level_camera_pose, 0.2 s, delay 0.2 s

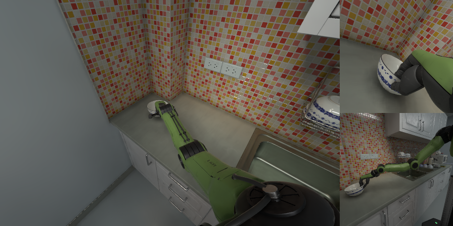R -76 629 674, -11 95 29, -21 -31 93, 0, tips 15 43 123, 20 55 125, 3 54 125, -12 58 121. Base. Head -29 43. Camera 702, 0 68 73, 100 0 0
R481657419489595529479469593000t500500500i500500500m500500500r500500500 B500500500 E500500

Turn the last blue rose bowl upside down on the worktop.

R483648416493594534473465590000t505532481i500477488m502488494r500498499
